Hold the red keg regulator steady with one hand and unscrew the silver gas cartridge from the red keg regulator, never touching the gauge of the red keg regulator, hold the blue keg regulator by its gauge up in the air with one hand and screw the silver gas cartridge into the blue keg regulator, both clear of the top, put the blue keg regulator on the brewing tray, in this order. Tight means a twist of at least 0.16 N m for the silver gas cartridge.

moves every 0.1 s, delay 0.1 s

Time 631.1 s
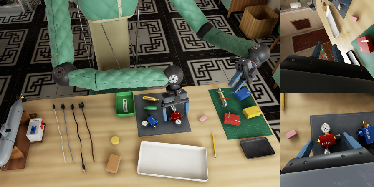C549 R542730408512592463404500470098e411690445 L597687414435531430549587493036e600715566

R499498500
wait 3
R499498501500500500460
R499498501500500500460
R499499501500500500460
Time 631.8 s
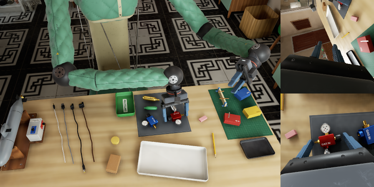C549 R542730408511592463404500470092e411690445 L597687414435531430549587493036e600715566

R499499501500500500460
R499499501500500500490
R499499501500500500490
R499493501500500500490
R499483501
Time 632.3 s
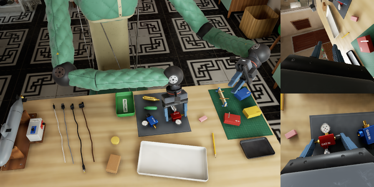C549 R542730408511592463404500470082e411690445 L597687414435531430549587493036e600715566

R500473499500501499500
R503468498501504498500
R506470495502509497500
R510475492503513496500
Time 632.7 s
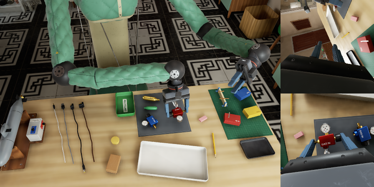C549 R544718407511593464403503477082e413686443 L597687414435531430549587493036e600715566

R513483491503515495500e521486495
R514485490503516494500e521484495
R514486488504518493500e523491500
R515488490505518493500
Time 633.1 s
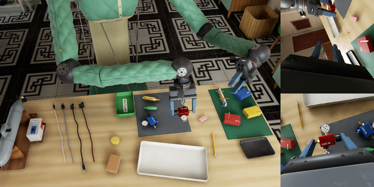C549 R550713402511594467401512501082e421682442 L597687414435531430549587493036e600715566

R515489490504518494500
R515488489503517494500e524489501
R514489489503517494500e521483497
R514489489504517493500e522487500
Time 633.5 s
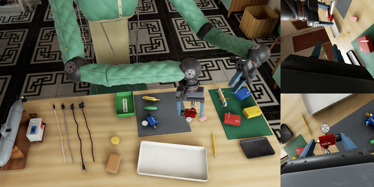C549 R557709397511595469406520527082e429678442 L597687414435531430549587493036e600715566

R514490490504517493500
R513491491503516494500
R512490492503515495500
R510491492503514495500
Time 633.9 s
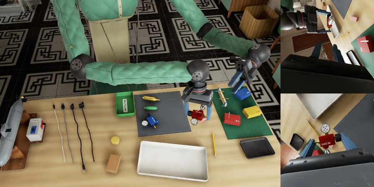C549 R563706392512595472417525550082e437676444 L597687414435531430549587493036e600715566

R510491493502512496500
R509492493502511496500
R508492495502509496500 L495500497
R506494495502508497500e515491503 L490503491
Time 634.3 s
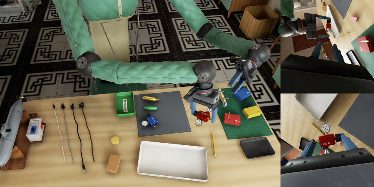C549 R567703389513596474428527564082e442675445 L597687414435531430549587493036e600716565

R505494496501508497500e513488500 L485505486
R504494497501506497500e511487498 L484506485
R502495498501504498500e509489499 L485506487501499500500
R501496499 L489504489
